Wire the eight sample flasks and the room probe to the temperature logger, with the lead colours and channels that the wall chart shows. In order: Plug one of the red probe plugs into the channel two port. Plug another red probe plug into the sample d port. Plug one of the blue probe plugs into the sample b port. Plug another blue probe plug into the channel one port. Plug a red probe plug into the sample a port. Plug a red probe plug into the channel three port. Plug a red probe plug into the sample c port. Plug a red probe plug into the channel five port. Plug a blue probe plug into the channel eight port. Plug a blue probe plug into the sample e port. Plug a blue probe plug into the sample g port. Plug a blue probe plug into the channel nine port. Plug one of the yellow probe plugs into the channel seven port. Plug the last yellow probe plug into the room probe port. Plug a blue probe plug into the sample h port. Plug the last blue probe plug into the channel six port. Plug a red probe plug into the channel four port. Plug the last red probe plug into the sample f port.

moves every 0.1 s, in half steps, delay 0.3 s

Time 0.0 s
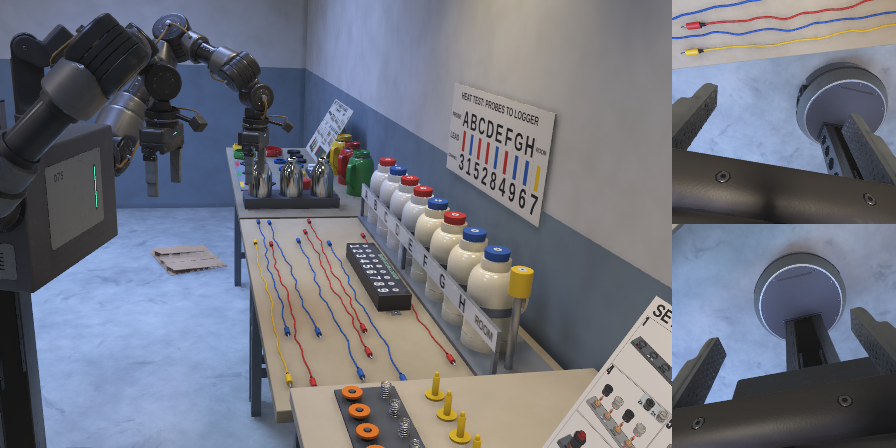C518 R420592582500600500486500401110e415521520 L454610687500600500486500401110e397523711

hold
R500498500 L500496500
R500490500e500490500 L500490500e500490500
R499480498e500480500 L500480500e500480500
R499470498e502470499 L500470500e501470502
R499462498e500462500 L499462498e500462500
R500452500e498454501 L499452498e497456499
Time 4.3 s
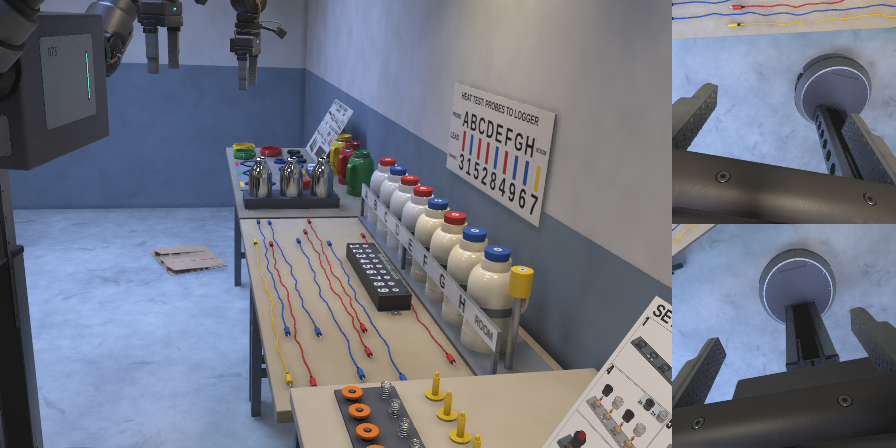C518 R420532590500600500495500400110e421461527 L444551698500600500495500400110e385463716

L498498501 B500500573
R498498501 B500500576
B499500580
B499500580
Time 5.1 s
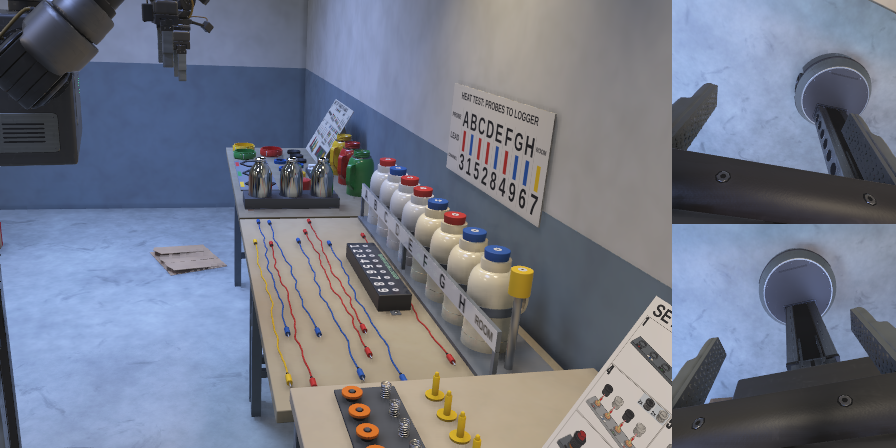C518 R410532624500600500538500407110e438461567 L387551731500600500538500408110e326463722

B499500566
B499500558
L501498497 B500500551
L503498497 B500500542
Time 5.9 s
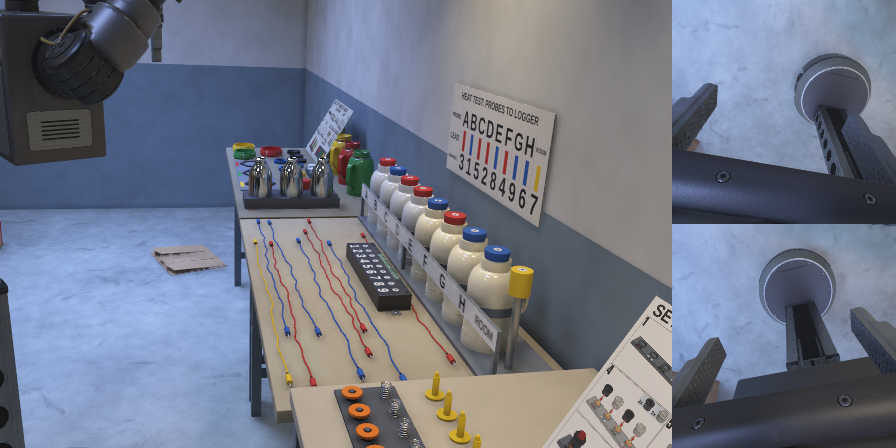C518 R393532645500600500567500426110e439461602 L334551738500600500567500426110e280463709

B512500501
L504500500 B525500502
B538500504
B548500505
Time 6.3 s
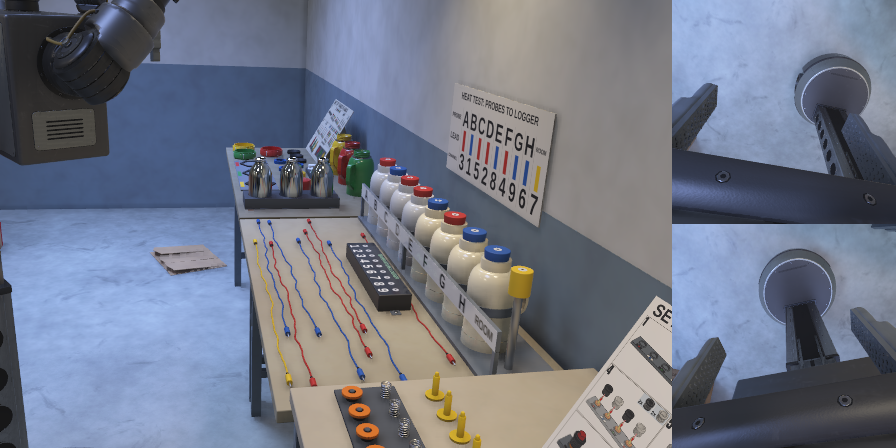C518 R393532647500600500569500427110e441461605 L332551739500600500569500428110e280463709

B556500507
B561500508
B564501508
B564501508
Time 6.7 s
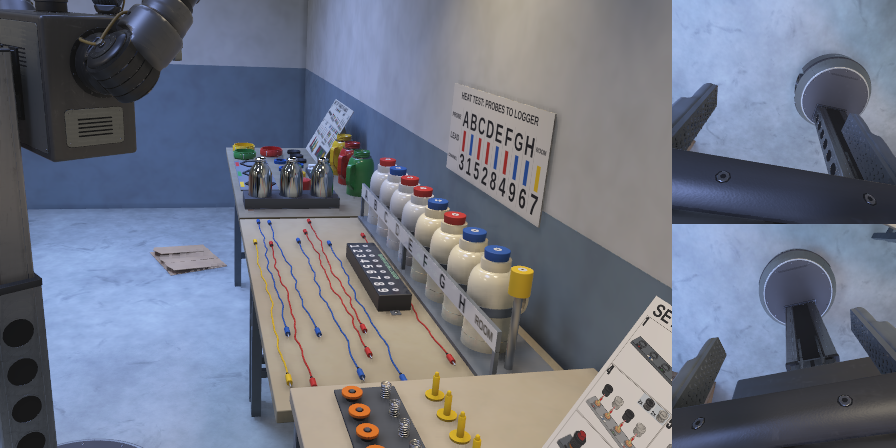C518 R407532662500600500570500428110e455461620 L345551753500600500570500429110e292463722

B561500507
B555500505
B548500506
B537500505
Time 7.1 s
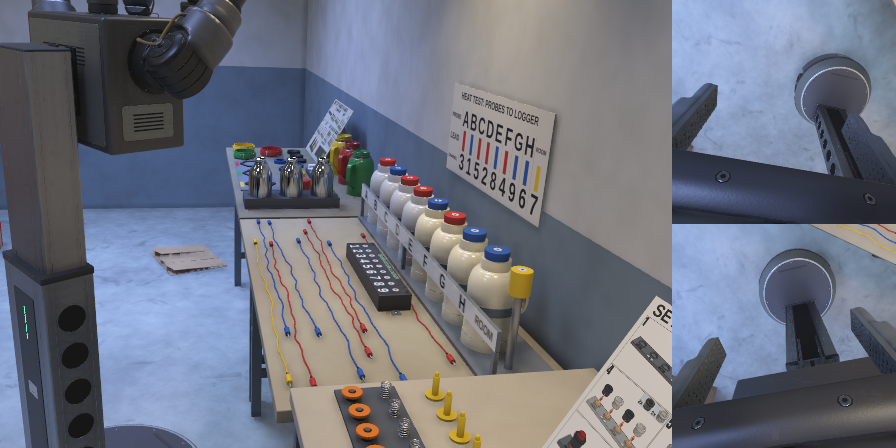C518 R425532682500600500571500430110e473461641 L361551772500600500572500430110e308463740

B526500503
B512500502
B503500496
B501500485
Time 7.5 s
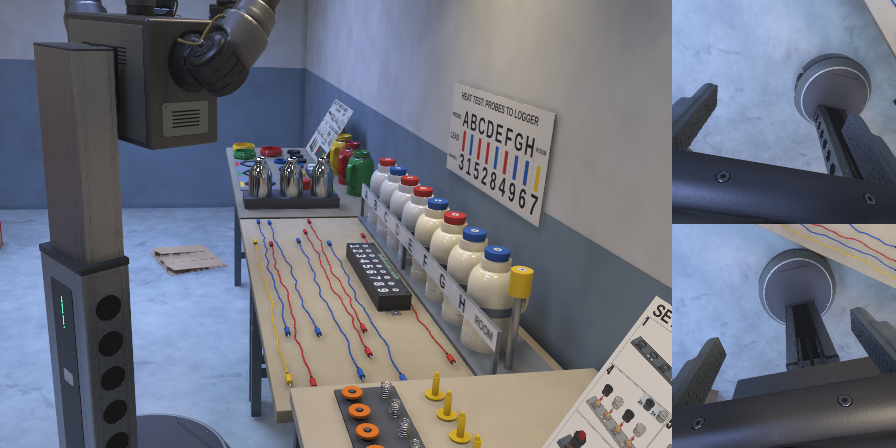C518 R437533696500600500572500431110e485461655 L371551785500600499573500431110e318463751

B503500471
L507500501 B505500457
B506500446
L512500502 B508500437
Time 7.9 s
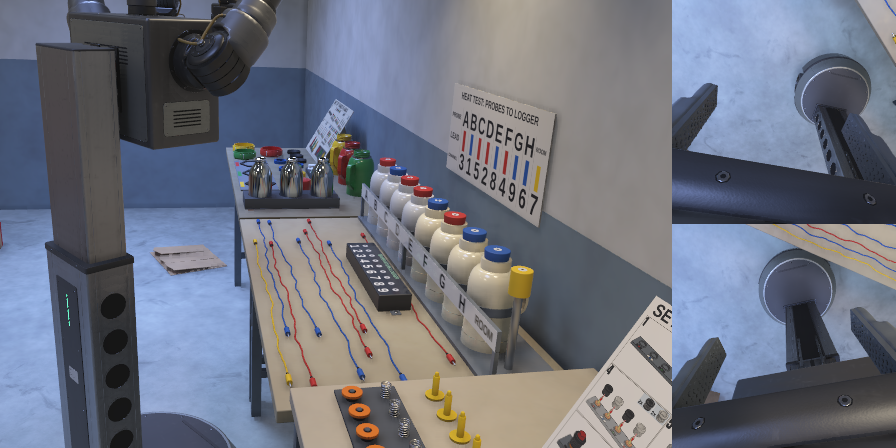C518 R438532693500600500570500428110e486461652 L376551785501600500570500428110e324463754

R503500497 B509500430
B509499426
R498498494 L498498496 B509499423
B508499426
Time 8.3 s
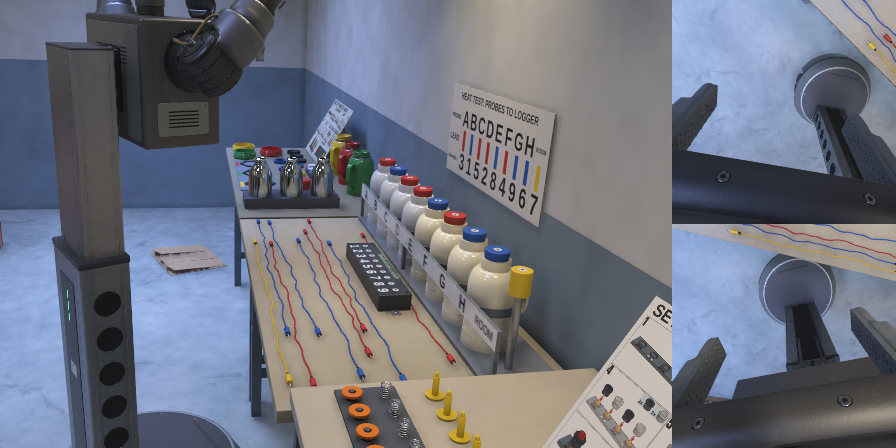C518 R452532686500600500556500417110e490461636 L408551787500600500556500417110e349463766

B508499427
B508499435
B508500442
L496498500 B506500452
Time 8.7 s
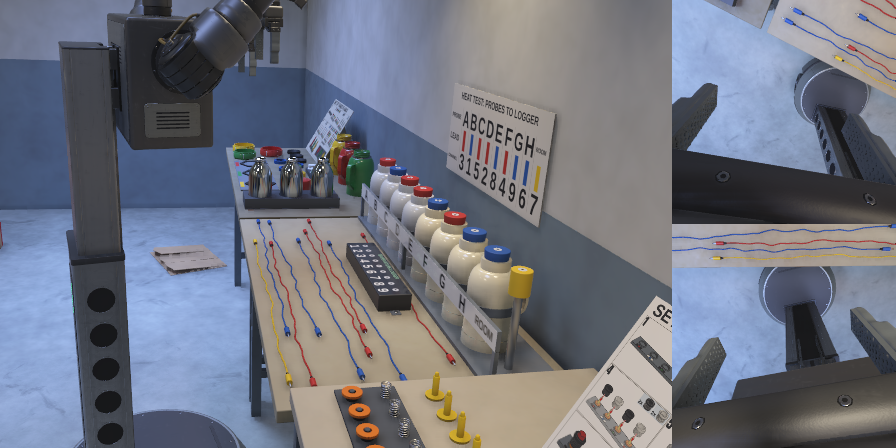C518 R465532672500600500535500407110e491461615 L444551780500600500536500407110e383463773

B504500464
R496500502 L494500500 B503500477
L494500502
R495500504 L495500504
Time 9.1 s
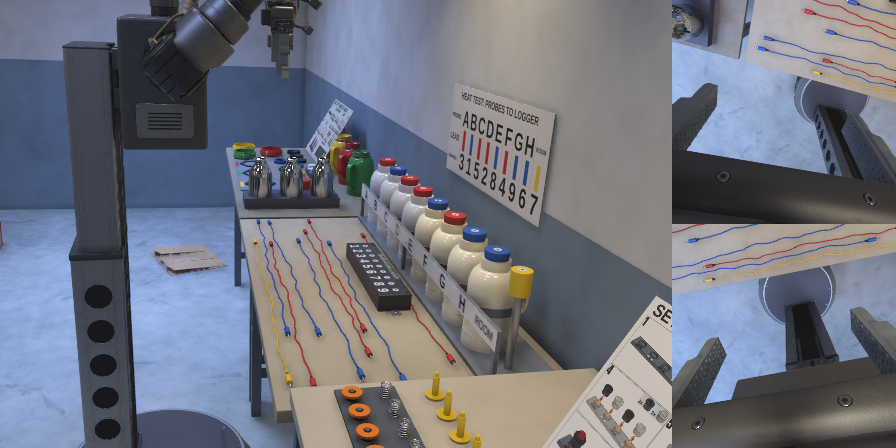C518 R472532661500600500521500402110e489461601 L467551772500600500521500402110e406463774

hold
hold
hold
hold
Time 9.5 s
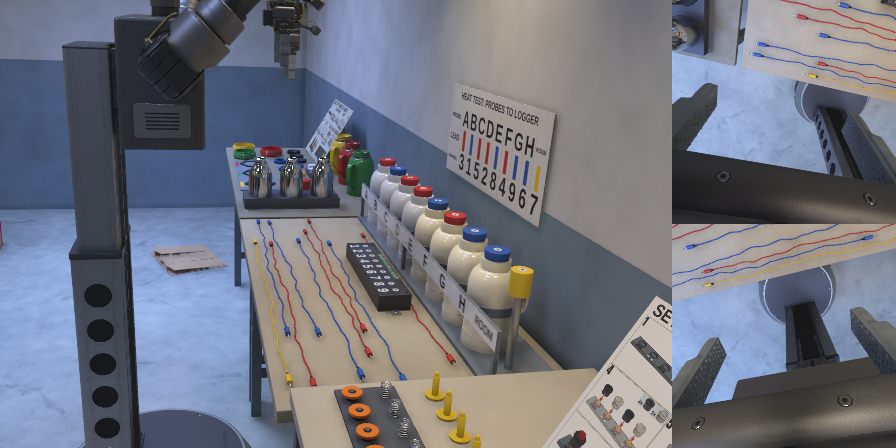C518 R472532661500600500520500402110e489461600 L469551771500600500520500402110e408463774

hold
R502500499500502500500
R505502502500506500500
R512506502502514499500
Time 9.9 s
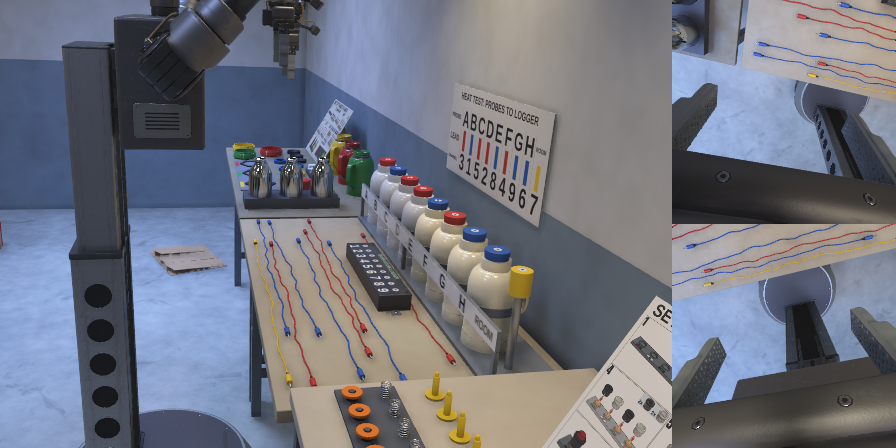C518 R472532661500600500520500402110e489461600 L469551771500600500520500402110e408463774

R520510501502520499500
R530514499503526497500
R536518498503534497500
R542524498504542498500e517514489
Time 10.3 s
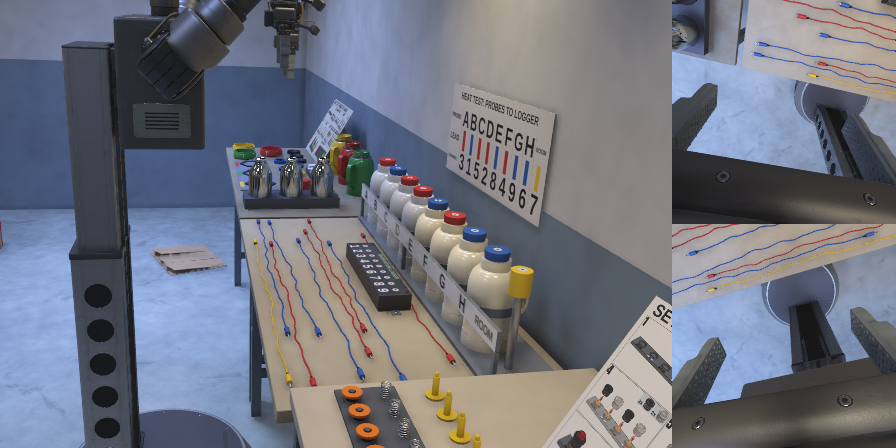C518 R474533661500600501511501401110e490463600 L469551771500600500520500402110e407463774

R549526497506548498500
R554530495505554496500
R559536491505560496500
R565540489505566496500e526526485
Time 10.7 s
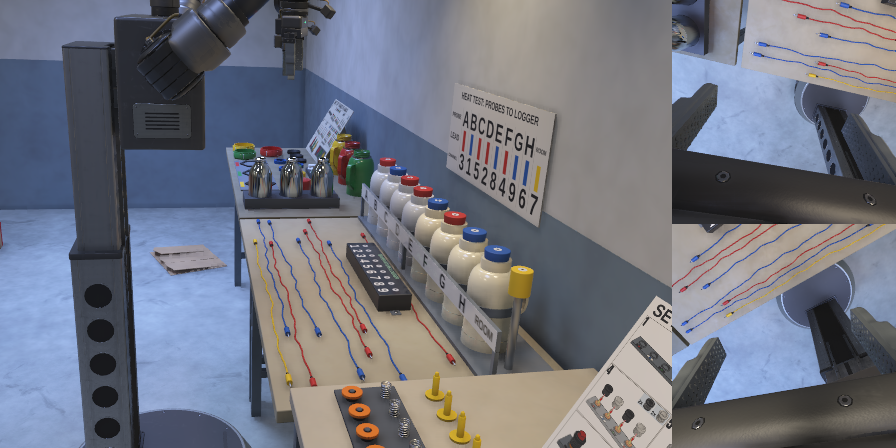C518 R483538661503600503481503402110e494466598 L469551771500600500520500402110e407463774

R571546484507572495500e525526481
R573552479506576493500e528532480
R574554474506578493500e530536479
R576560469508582493500e530538479
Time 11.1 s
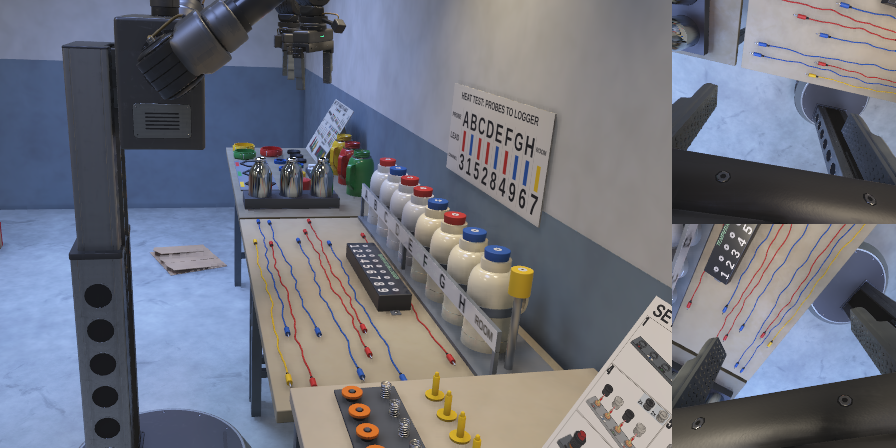C518 R497547658507600504437508422110e500472595 L469551771500600500520500402110e407463774

R577566462508586493500e531542476
R576570454507588491500e531546474
R573574446509590490500e529546475
R572578438508592488500e528550473
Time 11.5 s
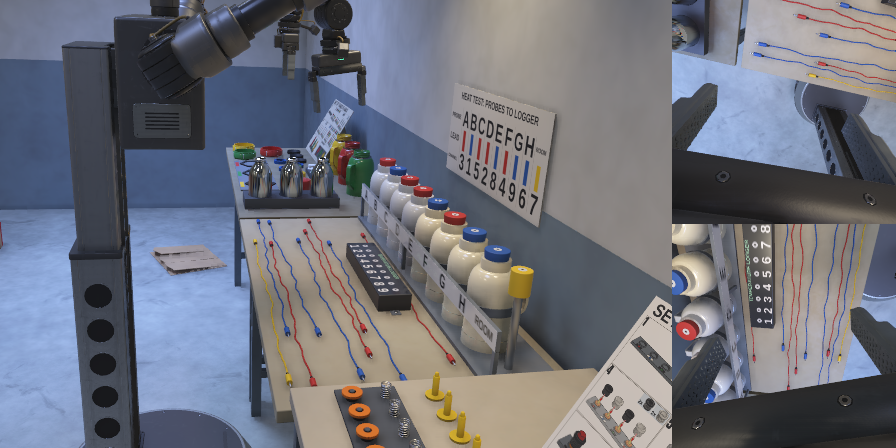C518 R513560652514599502405514473110e506480590 L469551771500600500520500402110e407463774

R570580433507592486500e526552474
R565584426508592484500e525554472
R558584420508592482500e523552471
R551582414507588480500e520552470
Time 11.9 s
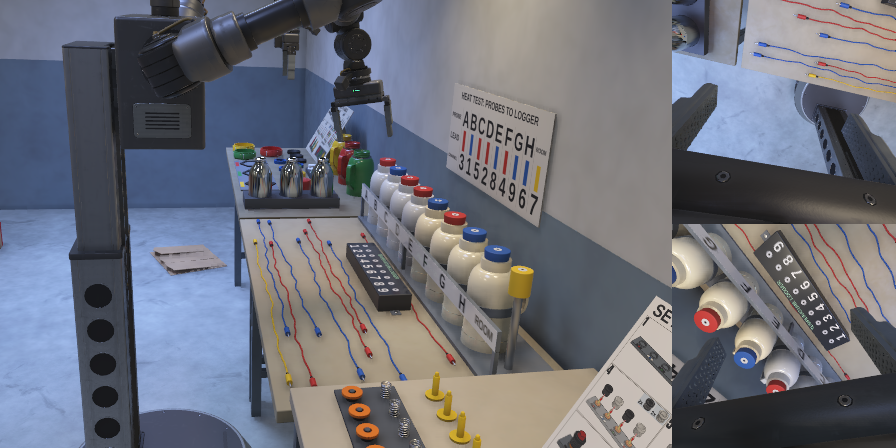C518 R528576639521598496410521538110e512491585 L469551771500600500520500402110e407463774

R545584410508588477500e518554469
R537582407509584475500e515554468
R530578405507580475500e513554473
R523574404506576474500e510550472
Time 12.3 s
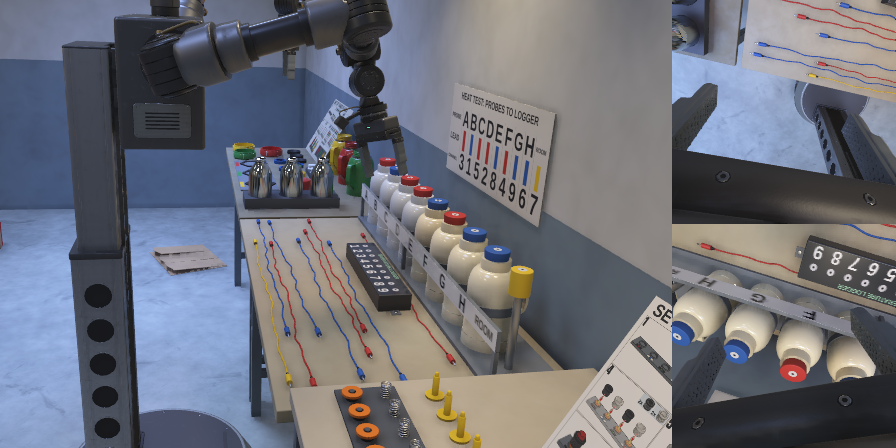C518 R540595621528595485457527586110e517503578 L469551771500600500520500402110e408463774

R517570404508572471500e508548471
R511566405508568471500e506548472
R508562408508562471500e504544472
R502556410508558471500e502542473
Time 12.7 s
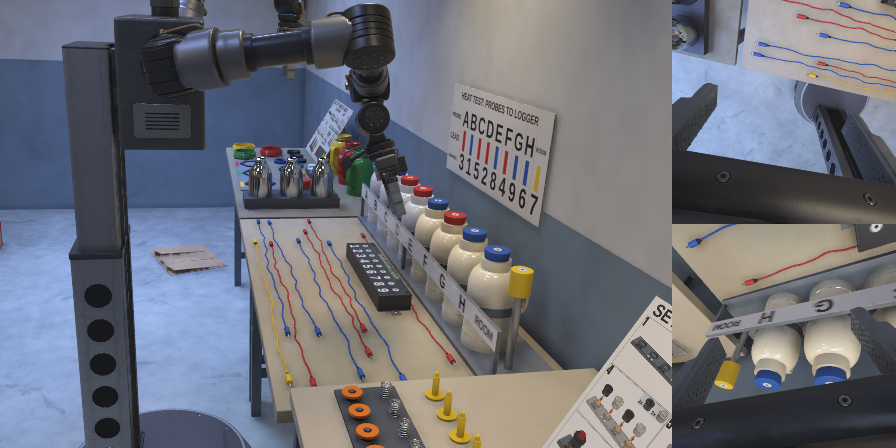C518 R545611601534590472515524596110e519514572 L469551771500600500520500402110e407463774

R498550416506552472500e501544476
R495546420506548472500e500540478
R491540426505542474500e499534481
R490536433505538476500e501532480
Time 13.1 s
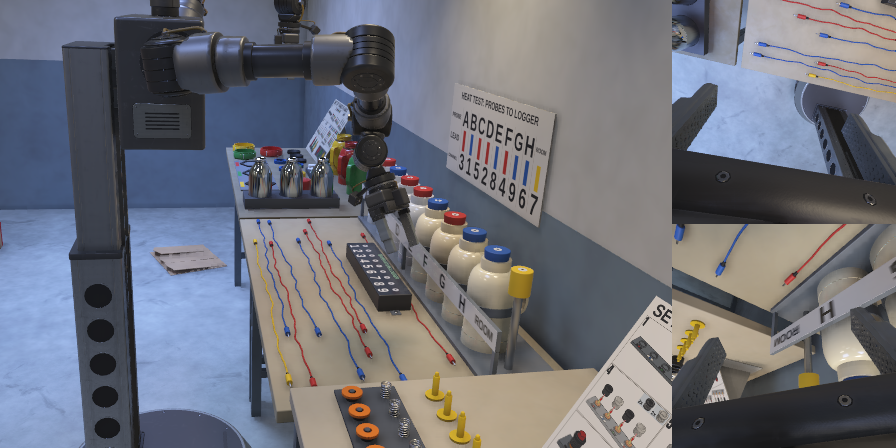C518 R546623582538584461558511580110e520523566 L469551771500600500520500402110e408463774

R490530439505534476500e497530482
R491526445504528479500e498524484
R492522454503522481500e497522488
R491516463503518486500e496518491
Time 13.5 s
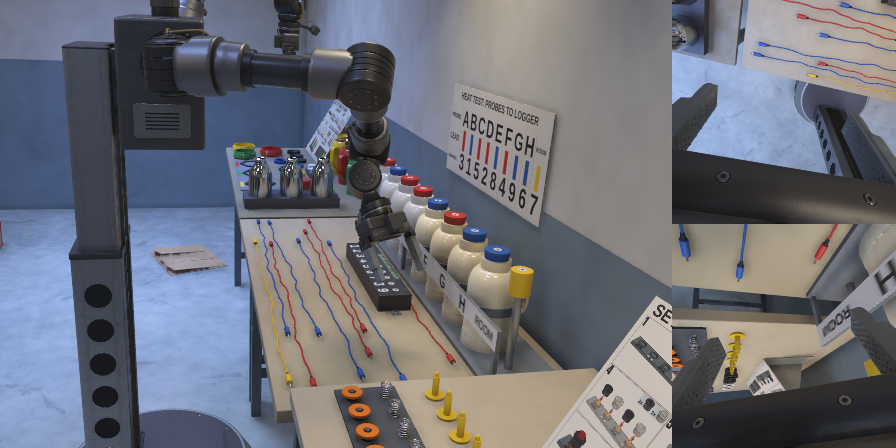C518 R544631567540579453580495560110e519530562 L469551771500600500520500402110e407463774

R492514469502516488500e500514489
R495508478503512490500e498510494
R496506484
R497502493499502498500
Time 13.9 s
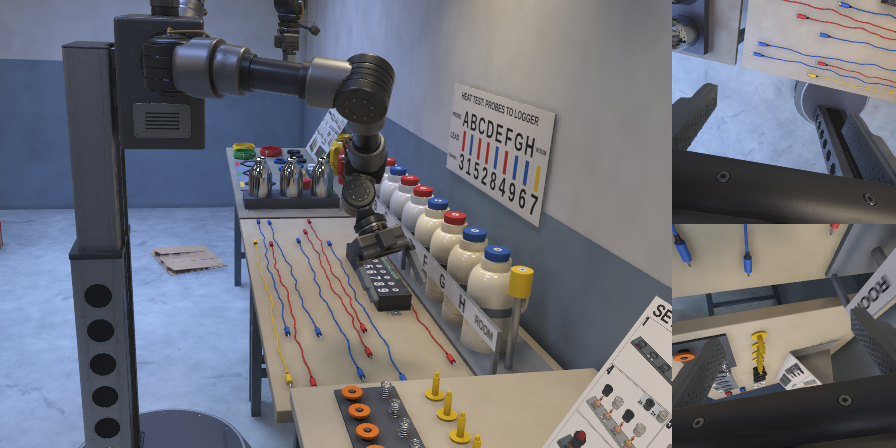C518 R542635559542575449586485548110e518534559 L469551771500600500520500402110e408463774

hold
hold
hold
L498500501
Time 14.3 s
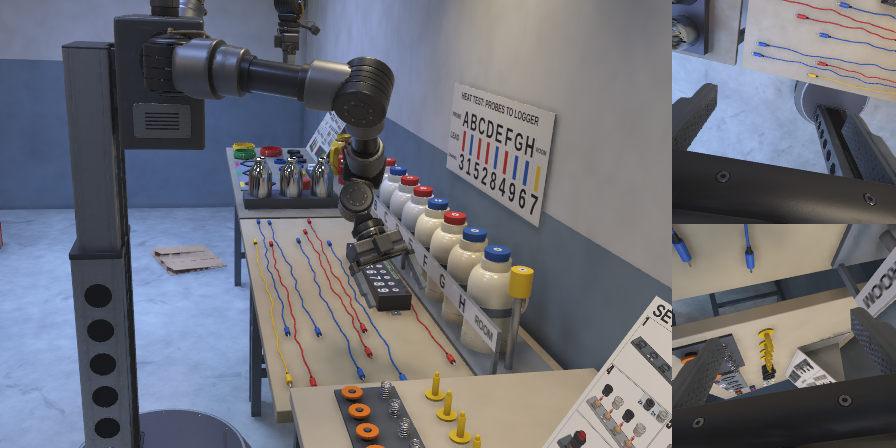C518 R542636557542574448587482545110e518535559 L469551771500600500520500402110e408463774

L492502501498498501500
L481508501493494505500
L468514502490490508500
L456518503485486511500
L444524501479482513500
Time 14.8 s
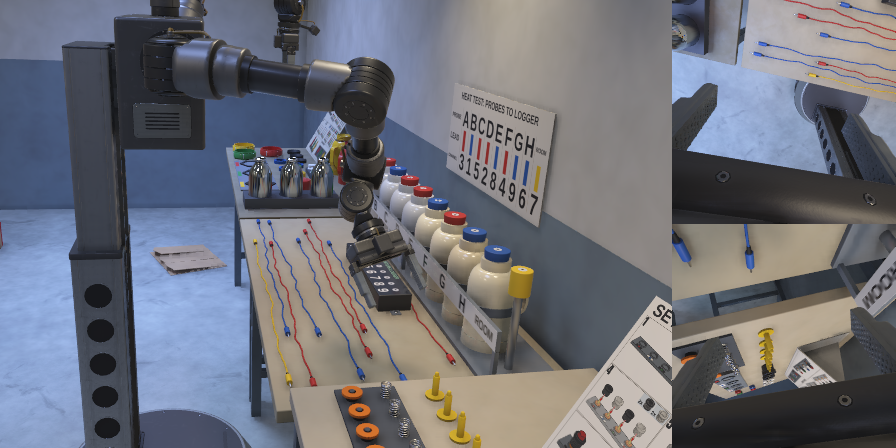C518 R542636557542574448587482545110e518535559 L468551771499600499521499402110e407464775

L434528497475480517500
L428532493471478518500
L426536487469478519500
L428542482466478518500
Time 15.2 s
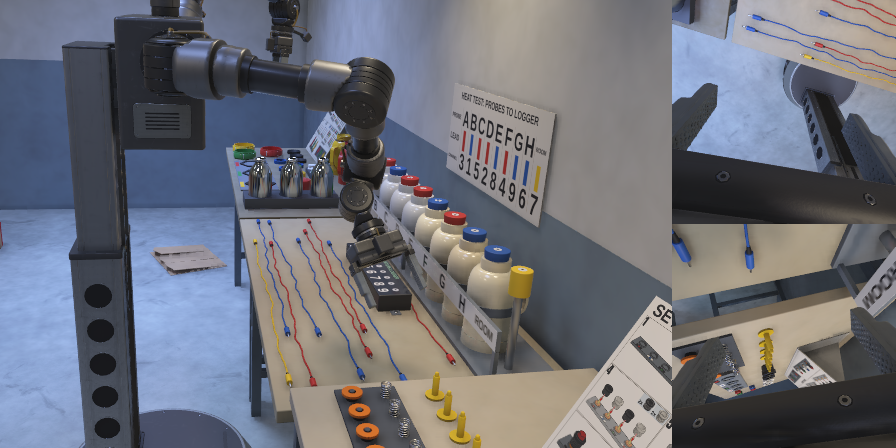C518 R542636557542574448587482545110e518535559 L458556771492599486533489406110e401470780

L431548479464480517500
L442554479464482513500e457586542
L452564478466486507500e461600542
L468578479470492501500e466604538
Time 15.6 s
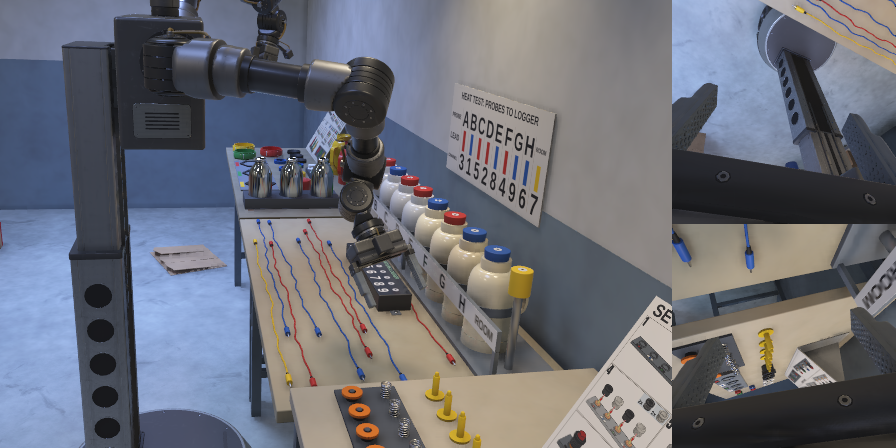C518 R542636557542574448587482545110e518535559 L442564769484591461550473417110e391483789

L482590477476500495500e479612532
L498604473480506489500e491626530
L512610467486512486500e506626526
L526616457491518482500e527630517
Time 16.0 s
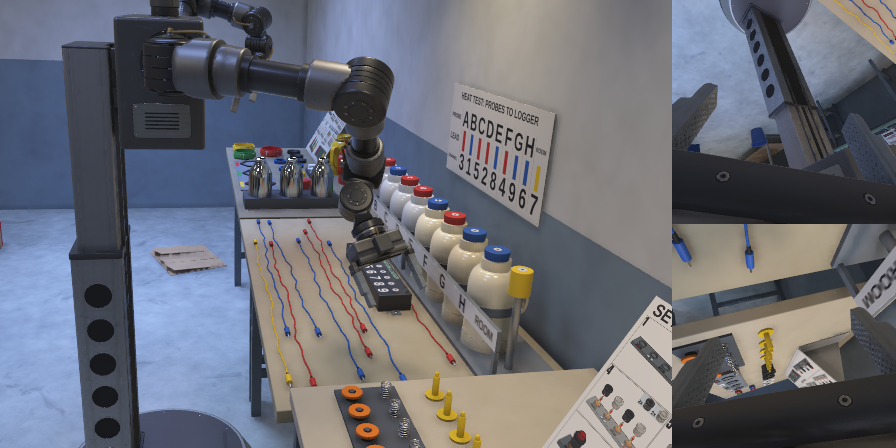C518 R542636557542574448587482545110e518535559 L433579764485578439557457430110e384505797

L538616445494524481500e545628510
L549610435496530480500e568618502
L551608425499536481500e586610493
L560596419502544480500e608596484
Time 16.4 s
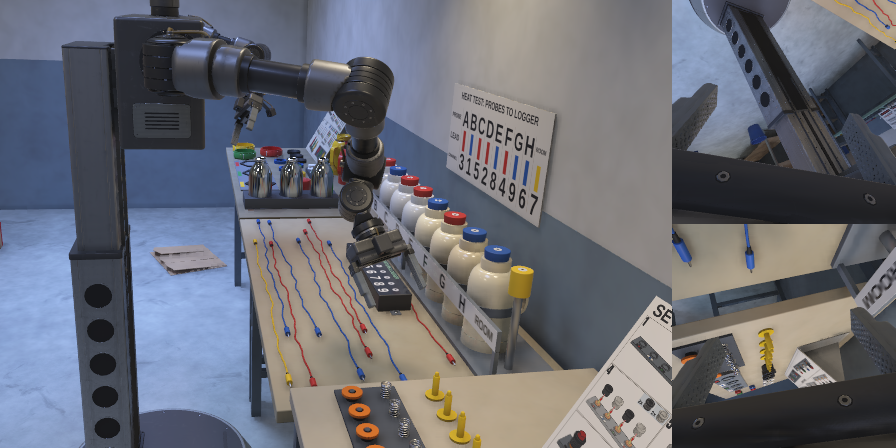C518 R542636557542574448587482545110e518535559 L437603756486573432544443430110e389533801

L560586419507548480500e619578475
L563574422512554478500e629558467
L564564430518558475500e636540457
L565554443522560474500e639518449
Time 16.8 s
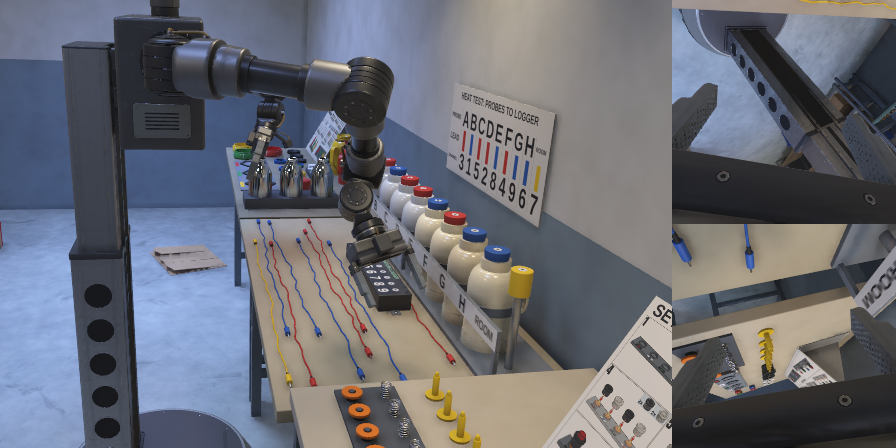C518 R542636557542574448587482545110e518535559 L448625740478574437514438423110e411554797

L563548459526564474500e639498443
L559542480531564476500e630486438
L555536497534564477500e622474433
L548530517537558480500e603468434
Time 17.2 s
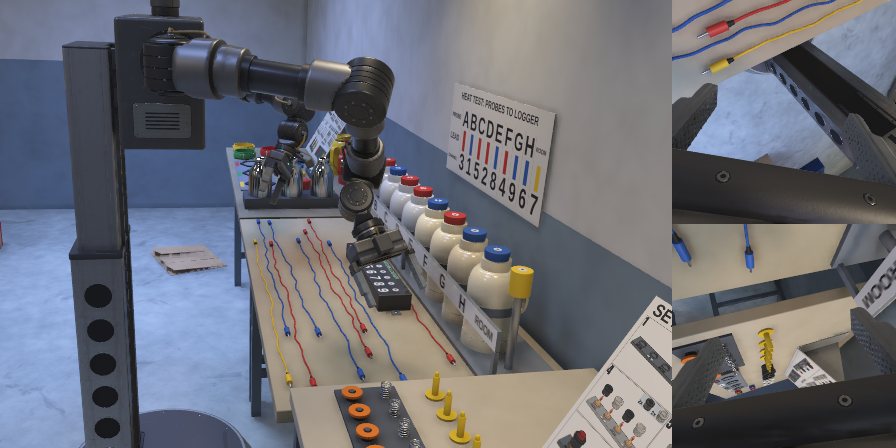C518 R542636557542574448587482545110e518535559 L462638726469586459468450419110e441559787

L542524533538556482500e588466436
L541518546539554484500e579466435
L544510553540550486500e568464440
L545500557539548489500e560464441
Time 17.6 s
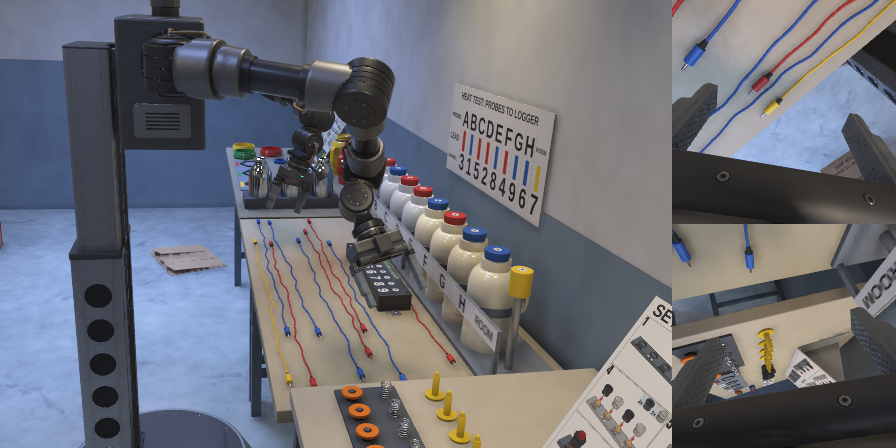C518 R542636557542574448587482545110e518535559 L473646727473596496428477434110e463553773

L548492558539544489500e554464441
L550484558536540487500e543468448
L550476553532538489500e537466453
L548472549531534492500e532468457
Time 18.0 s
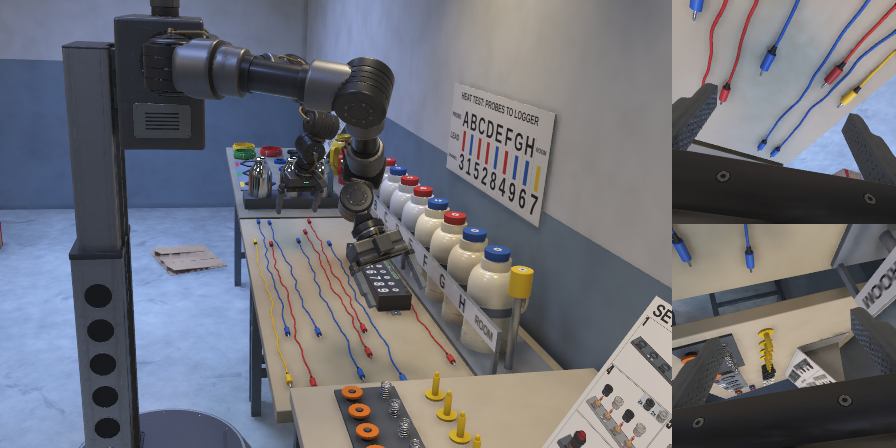C518 R542636557542574448587482545110e518535559 L483647739487594531407500462110e476545760

L546470544527528493500e526474459
L541472537523524493500e519478468
L536474529519520494500e516480472
L529476523517516495500e515482474
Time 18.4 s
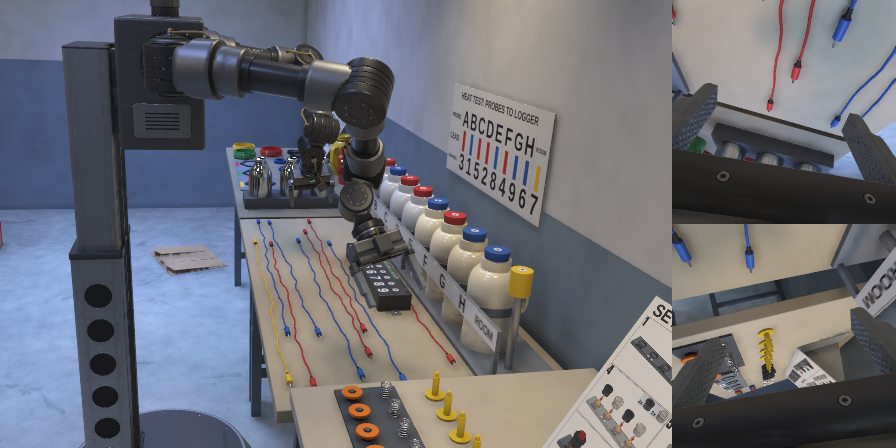C518 R542636557542574448587482545110e518535559 L494642750506584553401513490110e483538751

L522482517514512497500e510490483
L513488510507508497500e505494487
L506494504e501498493
hold
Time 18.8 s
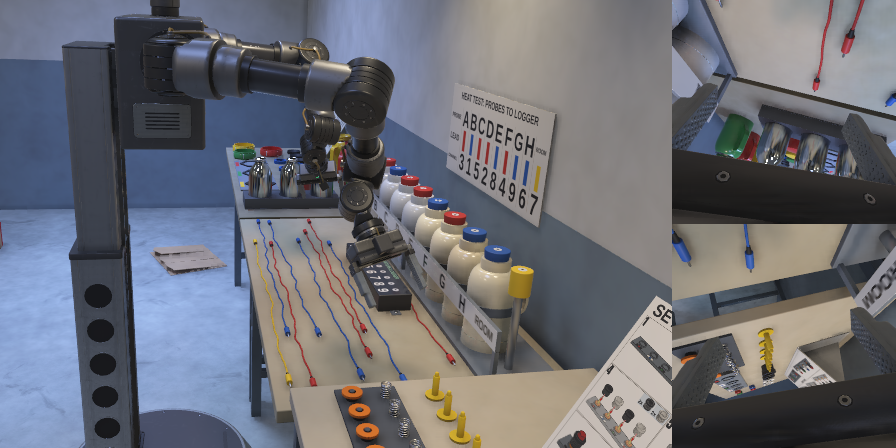C518 R542636557542574448587482545110e518535559 L501637756517576563402517506110e486535746

hold
R500500500502500499460 L498500501500500500460
R504500500503500501460 L502496499496502502460
R510502503503500503460 L509492496491502504460
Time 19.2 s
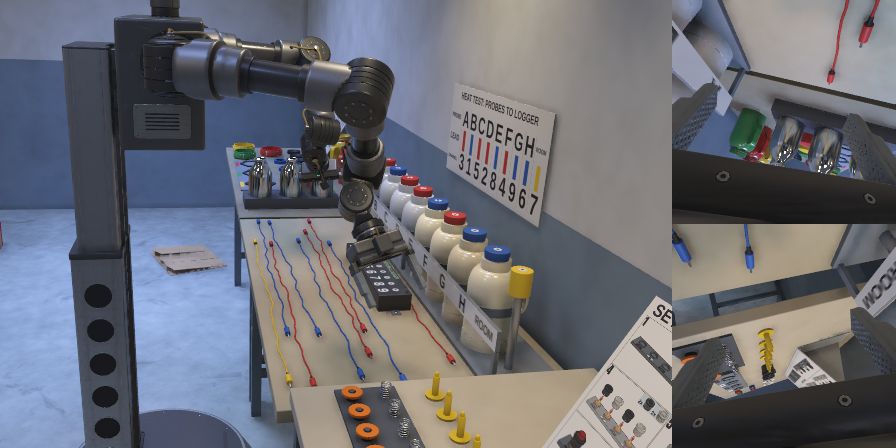C518 R542636557542574448587482545110e518535559 L503636757520574564402518509110e486534745

R518506506506498504460 L519488494483506505460
R526512506509496505460 L530488494474508506460
R535518507509496505474e493506473 L540496499470512501468e457478574
R542526509510494504500e489522468 L550508506472514496500e448502580
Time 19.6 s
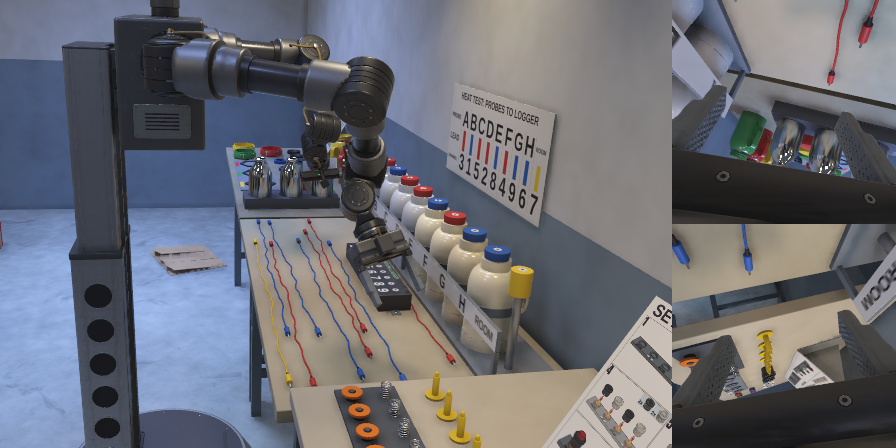C518 R543636557541576449588482545076e518534557 L504635756519578560402517509082e484531750

R547536509509494501500e487540469 L557530518480512489500e448540569
R549544508506496498500e486556477 L558550526491508484500e458568552
R548552506500498496500e487568495 L553568528502502484500e474592521
R545558505498500494500e490572513 L545580525513496488500e496596484
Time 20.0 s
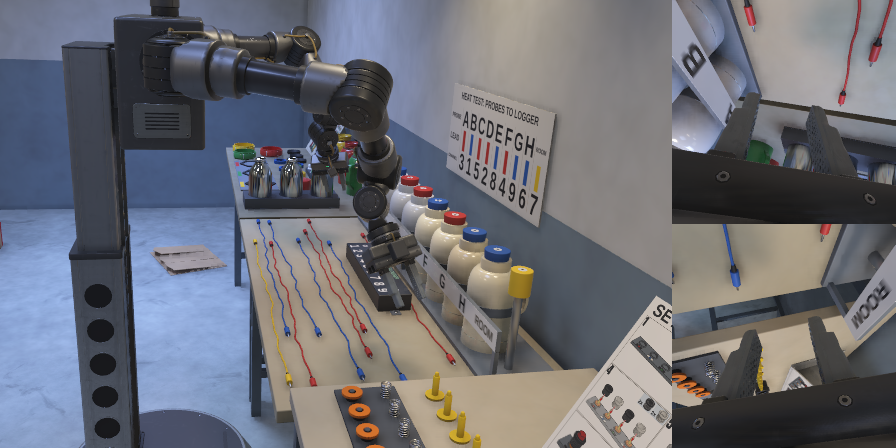C518 R551641559540580456587482547043e516539551 L513635756524587543403519514042e475531764

R542562507495504493500e495568541 L537584517519490494500
R538562508491508495500 L532580509524486501500
R532558510490508497500 L526570500525484507500
R529552512490508497500 L518562497523482510500
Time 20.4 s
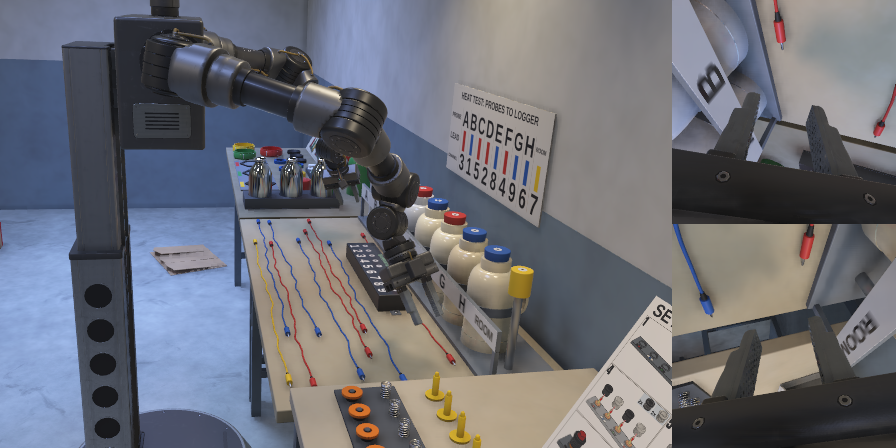C518 R561652560542579456586480547043e514553554 L524649762531584546405527515042e474550762

R521536509493506499500 L510542494516486508500
R511522506496504500500 L503526492510492504500
R503506503497502499500 L500508496505496502500
R499502503
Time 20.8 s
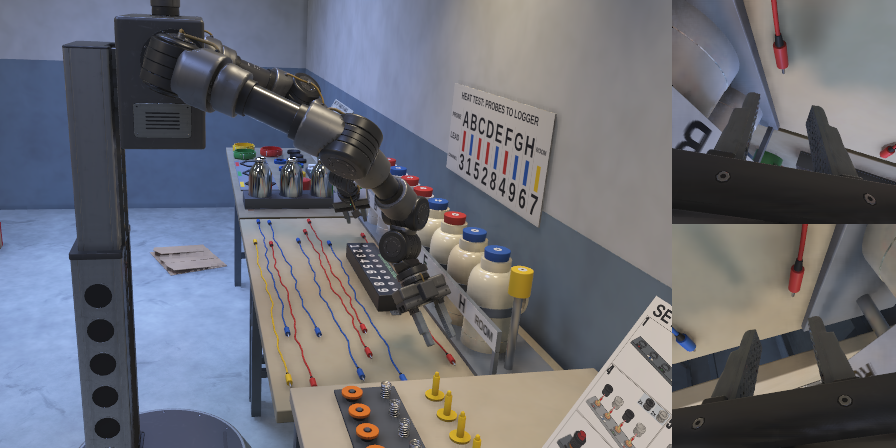C518 R568664562541575448589482543043e513565569 L529664763520576562402520508042e481565740

hold
hold
R504506500500498500487 L505508502500502500487
R509512501500496500500 L508514503
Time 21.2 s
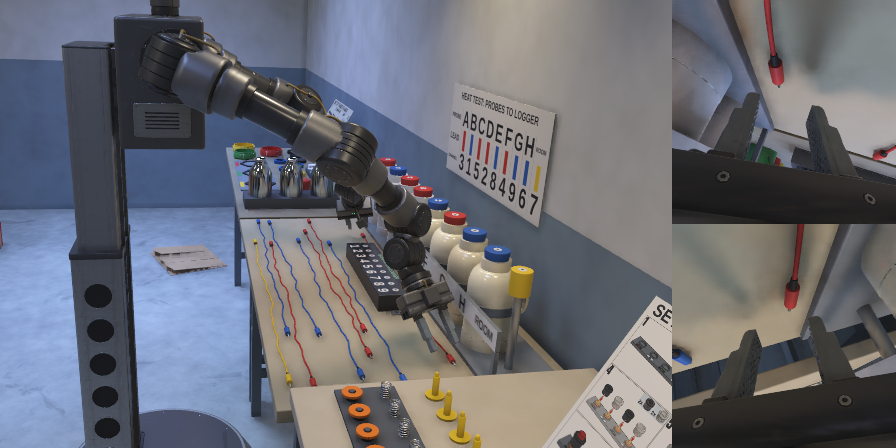C518 R569666563540574446589482542043e512567572 L529665762517575564402518506042e481568736

R512520504500496500500 L510518503500504500500
R512522504502496499500 L512520502
R510520503 L512522502502504499500
R507516501500498500500 L507516501
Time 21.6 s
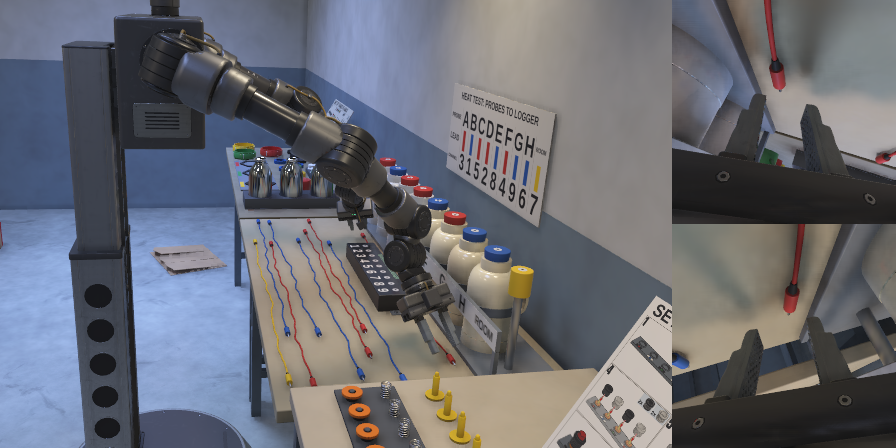C518 R570668562541574447588483544030e512569573 L531667762518574564402518507029e481570734

R501510502499498503500 L499510498501500502500
R494506502497500503494 L495506498500500504494e497510497
R491502499496500506500 L494504496499500509500e497510493
R488504503495500509487 L492502497500500511487
